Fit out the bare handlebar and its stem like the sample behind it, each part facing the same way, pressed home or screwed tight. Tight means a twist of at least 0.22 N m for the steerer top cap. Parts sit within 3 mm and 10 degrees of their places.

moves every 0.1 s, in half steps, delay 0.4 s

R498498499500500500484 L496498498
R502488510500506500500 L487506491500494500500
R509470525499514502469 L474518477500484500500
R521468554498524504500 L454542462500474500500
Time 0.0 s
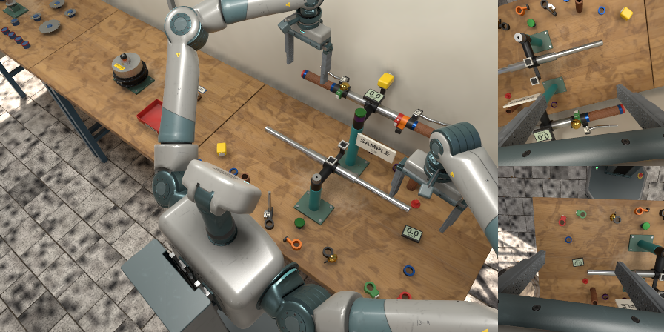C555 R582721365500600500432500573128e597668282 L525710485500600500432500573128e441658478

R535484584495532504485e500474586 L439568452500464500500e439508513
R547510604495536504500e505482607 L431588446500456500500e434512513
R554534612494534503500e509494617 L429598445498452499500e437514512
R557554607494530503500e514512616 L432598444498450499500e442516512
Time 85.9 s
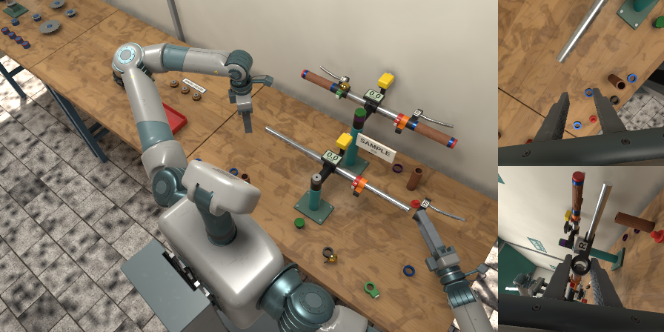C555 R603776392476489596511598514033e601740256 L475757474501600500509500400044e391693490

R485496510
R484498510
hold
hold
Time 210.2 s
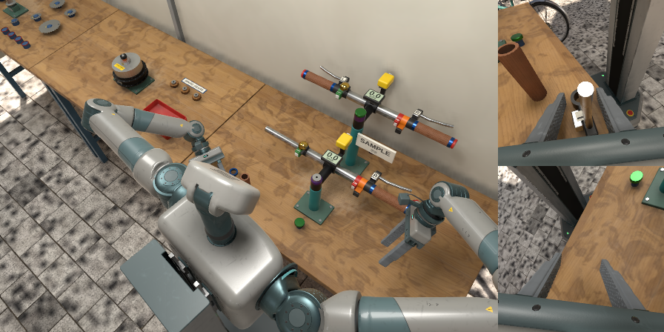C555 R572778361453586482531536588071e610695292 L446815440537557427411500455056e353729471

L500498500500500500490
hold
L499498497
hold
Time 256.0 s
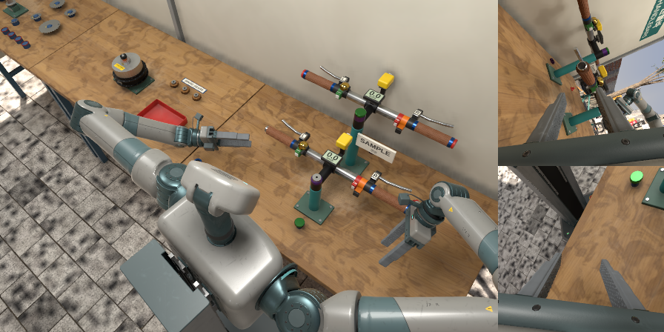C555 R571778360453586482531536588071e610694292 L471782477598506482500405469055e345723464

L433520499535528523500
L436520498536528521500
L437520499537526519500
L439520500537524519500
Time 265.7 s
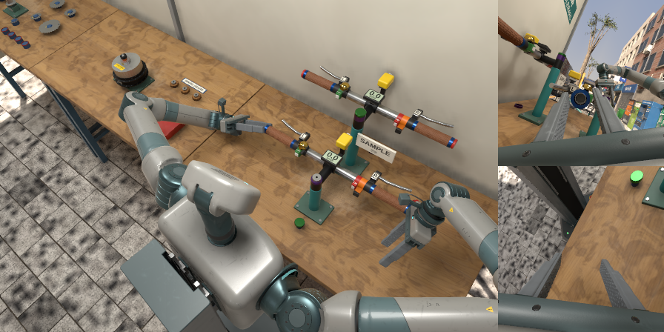C555 R572778360453586482531536588071e610694292 L492775485582470452444450435042e377740488

R587498562514536507500e505522498 L457496534
R602502576518540509500e509528509 L462498530
R606502587519540510500e510530519 L470498523
R606504591521540507500e511532526 L483498511
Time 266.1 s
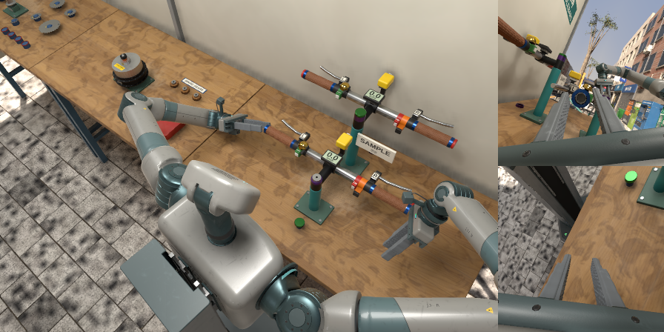C555 R576777363451586487536534587037e610696290 L488775488582470452444450435042e376740487

R604508595524538506500e512532533
R601514600525536504500e511534540
R597520603526534502500
R591532606528532499500
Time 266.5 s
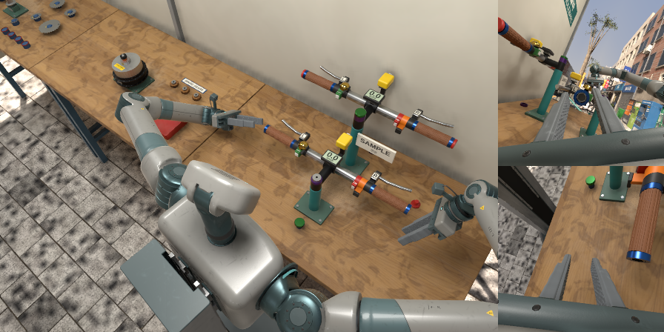C555 R593778377445583507553529579037e612701292 L482775493583471452444449435042e374739486

R581544608529530497500
R564560601531526493500
R547574592527522492500e506560539
R526578575524518492500
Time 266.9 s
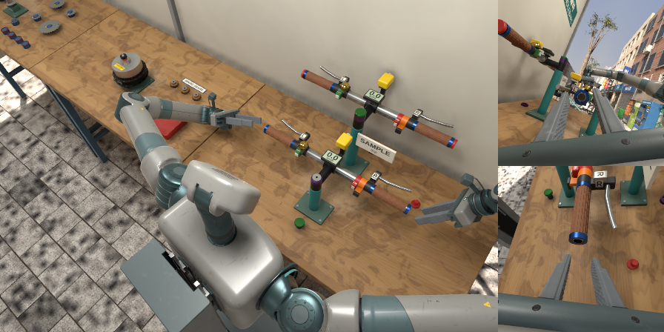C555 R610780394446579529568521570037e614707299 L482775493583470452444449435042e374739486

R512574556520514492500
R500560538515512492500
R495544522510508494500
R494524511
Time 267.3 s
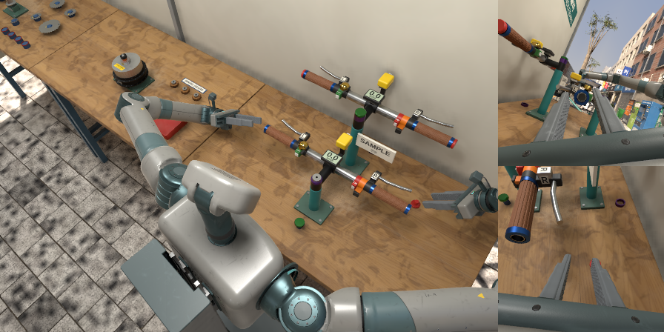C555 R620791411454574549578508562037e615718306 L482775493583470452444449435042e374739486

hold
hold
hold
hold
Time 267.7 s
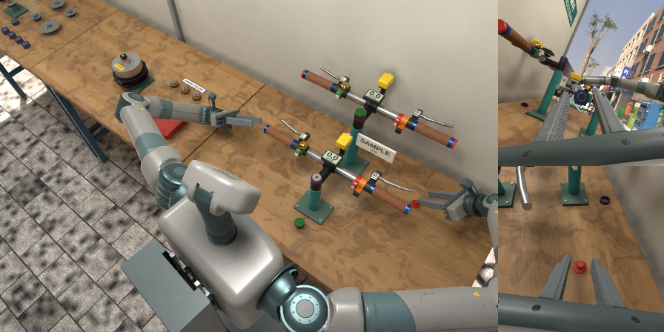C555 R621801418459571557582501557037e615724306 L482775493582470452444449435042e374739486

hold
hold
R500498496
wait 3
R495520504
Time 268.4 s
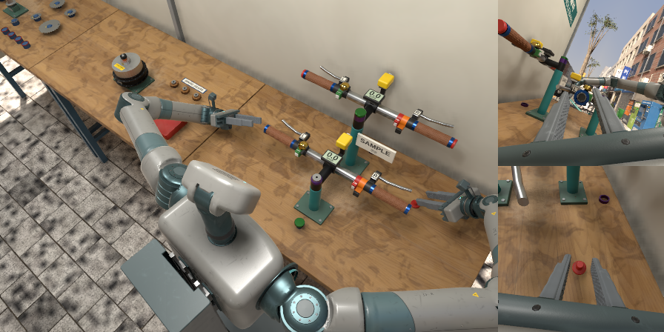C555 R621802418460571558582500557037e615724306 L482775493582470452444449435042e374739486

R491542513
R487554516502500501500
R488552514
R490538511
R494526508
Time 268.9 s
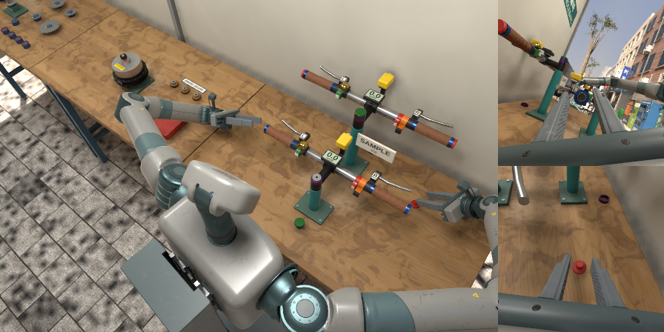C555 R621803419460571558582500557037e615726307 L482775493582470452444450435042e374739486

R495514504
hold
hold
R499498497501500498463
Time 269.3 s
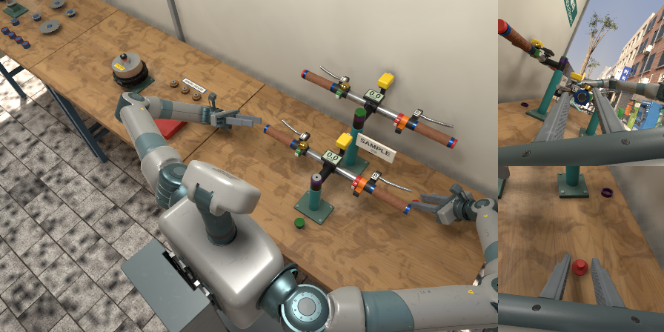C555 R619812422459570558582500557037e615731310 L482775493583470452444449435042e374739486

hold
hold
hold
hold
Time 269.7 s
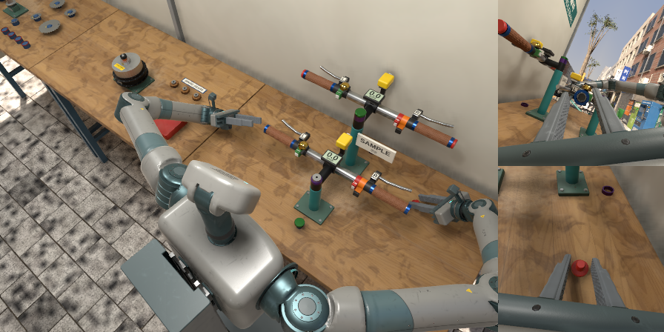C555 R618813422460570558582500557035e615731311 L482775493582470452444450435042e374739486

hold
R499476497 L483480493501508503504
R499452497e501468498 L470462484500516504508
R496416498504494500500e502458492 L472438454502526505500
R489392499511488501500e502458488 L486422423499534506500
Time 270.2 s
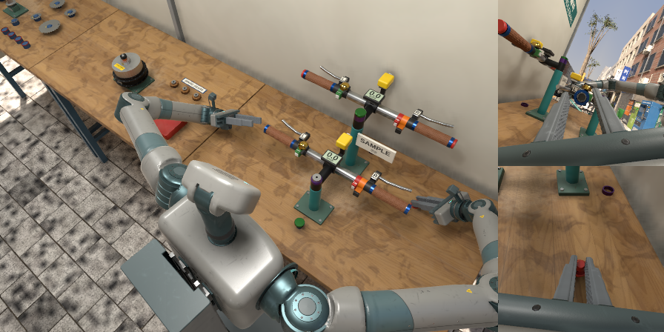C555 R618813422460571558582499557015e615731310 L482775493582470452444449435042e374739486

R478374502517482502500e500464482 L504418398497540505500e490482497
R464364508522478500500e500466482 L516416387496544503500e510486507
R446366512525474500500e499472484 L524420381493546501500e526496516
R428370517528472499500e499478488 L527420383488544496500e540500523
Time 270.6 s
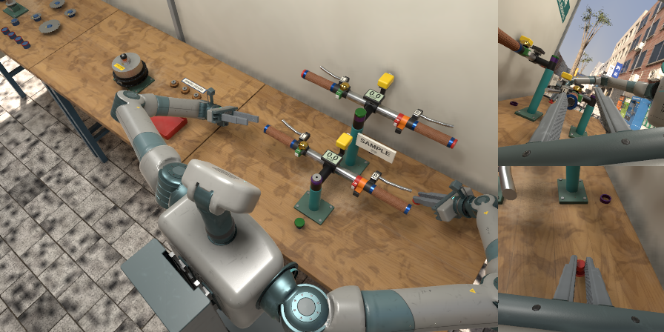C555 R618802422459569559581498559015e615725308 L478766487577473442437448442050e371735485

R413380520530470500500e498484490 L528424386485542494500
R399390520530470500500e499490497 L530430391483538493500
R390402521532470499500e500500500 L528438404486530493500
R381410521532470499500e500504504 L525450418488524494500
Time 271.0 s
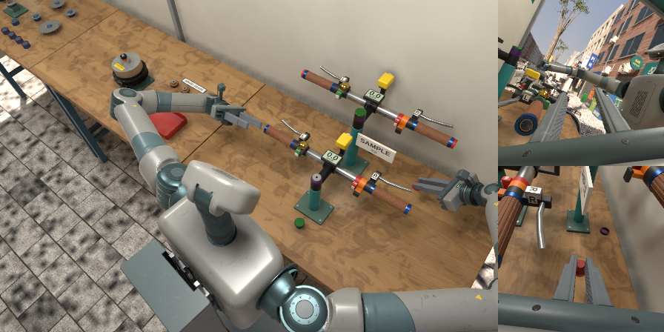C555 R610779424450561562572489569015e615719304 L482753468559471425425445462050e373733486

R374420520535470498500e501508512 L519462438489516494500
R368428519535468498500 L514472456491510495500
R366436518536470496500 L507484474495506497500
R363442516536470496500 L502492488
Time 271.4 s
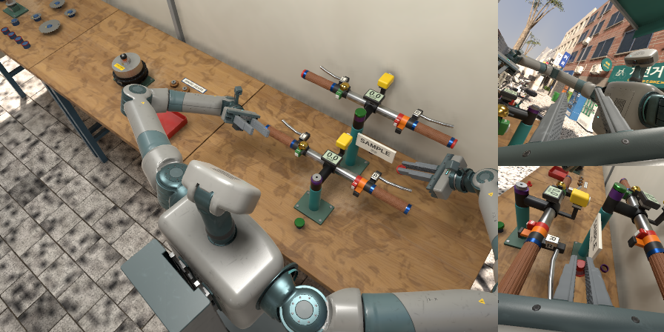C555 R592762428440551562559475577015e615717303 L487742451543462418418446483050e381734490

R362448514536470496500
R358452512537470499500e500532543
R359456510537472499500
R358458509537474499500
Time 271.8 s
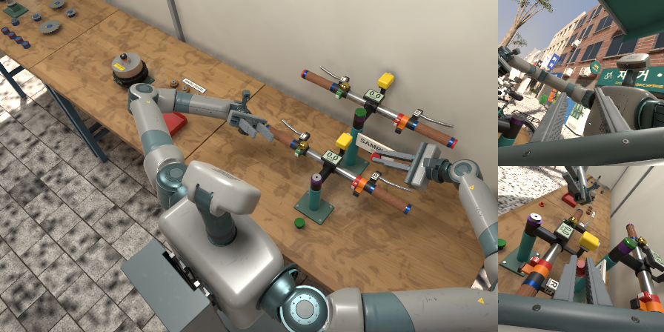C555 R569751432430540560544457579015e615720306 L489739446538458418416447489050e385735492

R359462507536474496500
R358466505535476498500
R357468502535476498500e488534575
R357470502534478500500e484536578
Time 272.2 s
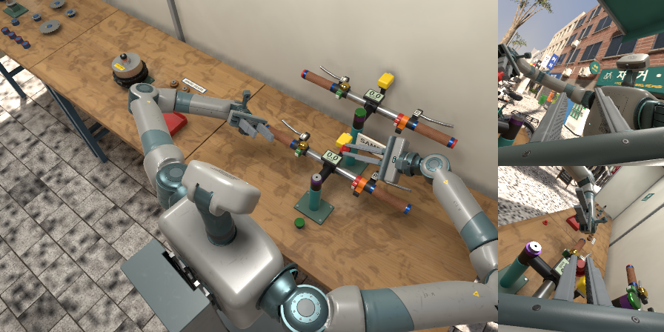C555 R545743434421529554530440575015e615724314 L489739446538457418416447489050e385735492

R359472498534480500500e482530581 Le502500501
R364474497531482501500e478534581
R380480496527484500500e479528575
R398482496521486502500e477526569
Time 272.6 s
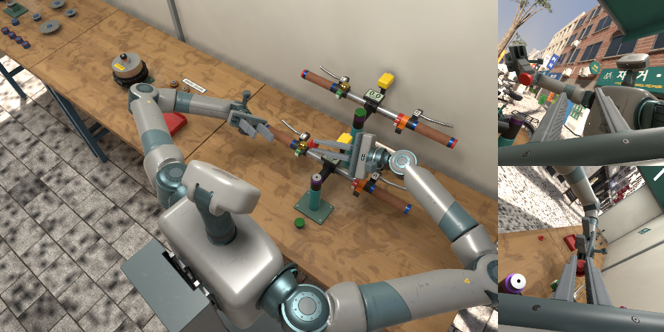C555 R521738435414519547518426564015e613730326 L489739446538457418416447489050e385735492

R423488496515490501500e481520553
R445490498511492501500
R470494498
R486498497504498500500 L500498496
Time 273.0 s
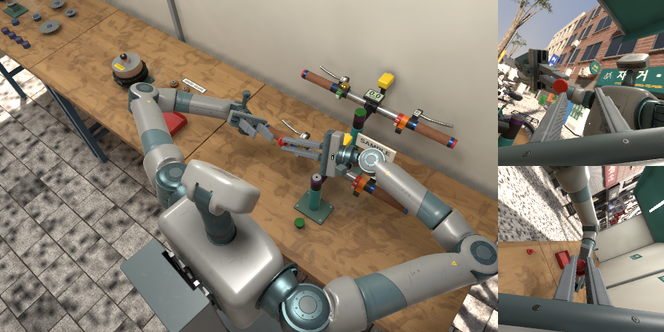C555 R499735435410512541513416553015e610734339 L489739446538457418416447489050e385735492

hold
hold
hold
L505492482
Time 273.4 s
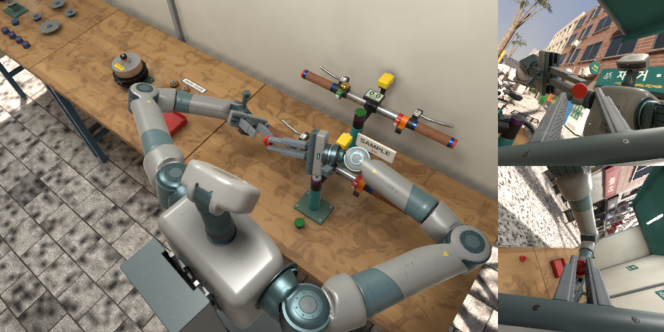C555 R492734436408510538511414549015e607736344 L489739446538457418416447489050e385735492

L511486470
L515482463
L514482464502500501500
L511486470
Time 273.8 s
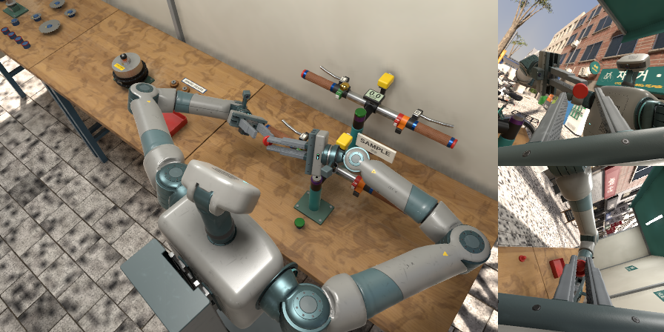C555 R492734436408509539512413548015e607736344 L489738445538457418416447489050e385735492

L508488477
L504492484
hold
hold
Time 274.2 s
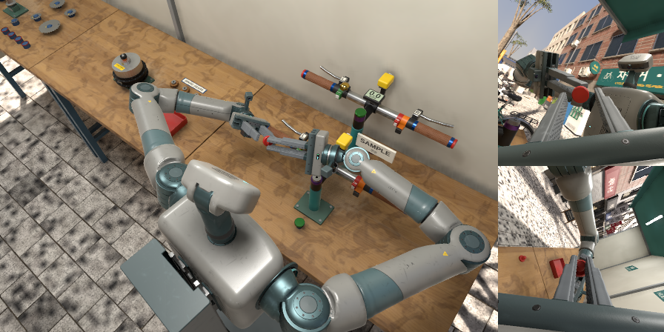C555 R492734435408509538512413548015e607736344 L491736440538458417416447489050e386735493

L499498497500500500460
L499498497500500500460
L499498497500500500460
L499498497500500500490
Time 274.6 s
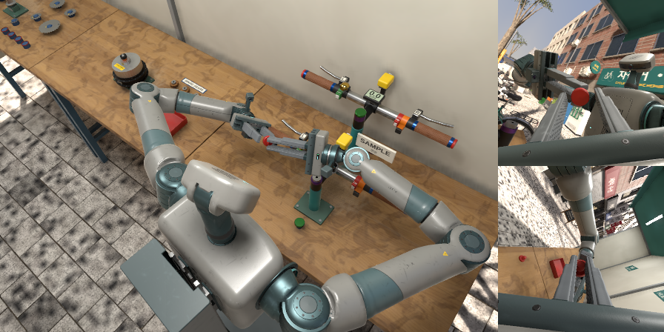C555 R492734436408509539512413548015e607736344 L492735438538458417416447489050e386735493

L499498497500500500490
L499498497500500500490
hold
R500498496
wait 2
